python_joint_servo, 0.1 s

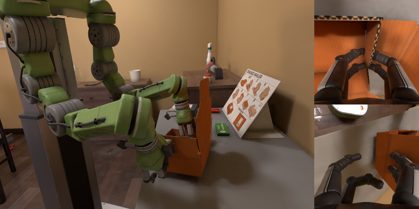R joints 21 -4 54 58 146 157 15, 496 -221 907, 0 53 -85, 0 85 53, 66, tips 18 -19 143, 18 63 145, -18 63 145, -18 22 98. L joints -12 -11 40 80 39 -120 -38, 509 120 835, 21 0 -98, 0 100 0, 0, tips 19 4 144, 18 -10 148, -18 -6 140, -18 7 140. Torso joints 723. Base. Camera 685 -691 1255, -36 89 -29, 93 35 -7
right.servo_j([0.359, -0.063, 0.936, 1.013, 2.546, 2.736, 0.255])
right.gripper.move(0.066)
right.move_thumb(0.018, -0.019, 0.143)
right.move_index(0.018, 0.063, 0.145)
right.move_middle(-0.018, 0.063, 0.145)
right.move_ring(-0.018, 0.022, 0.098)
left.servo_j([-0.204, -0.188, 0.698, 1.400, 0.673, -2.098, -0.660])
left.gripper.move(0.000)
left.move_thumb(0.019, 0.004, 0.144)
left.move_index(0.018, -0.010, 0.148)
left.move_middle(-0.018, -0.006, 0.140)
left.move_ring(-0.018, 0.007, 0.140)
torso.move(0.723)
base.move(0.000, 0.000, 0.000)

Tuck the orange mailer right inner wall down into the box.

right.servo_j([0.357, -0.062, 0.935, 1.014, 2.546, 2.735, 0.258])
right.gripper.move(0.063)
right.move_thumb(0.018, -0.016, 0.140)
right.move_index(0.018, 0.062, 0.147)
right.move_middle(-0.018, 0.061, 0.147)
left.servo_j([-0.205, -0.185, 0.691, 1.394, 0.669, -2.093, -0.663])
left.move_thumb(0.020, -0.006, 0.139)
left.move_index(0.018, 0.004, 0.142)
left.move_middle(-0.018, 0.006, 0.133)
left.move_ring(-0.018, -0.006, 0.133)
